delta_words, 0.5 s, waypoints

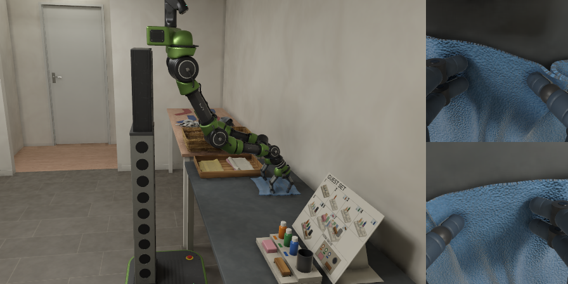R 399 813 1884, 0 100 1, -100 0 -3, 63, tips 0 -41 145, 12 39 146, -12 39 146. L 374 813 2082, 1 100 1, 98 -1 21, 57, tips 0 38 145, 12 -36 146, -12 -35 146. Base. Camera 1632, 1 28 96, 100 -3 0

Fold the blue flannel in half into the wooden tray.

R left 1 down 2 tipaway 0 close 42t500525495i500481498m500480497 L left 1 down 2 close 25t500483497i500513498m500513498 B500500500
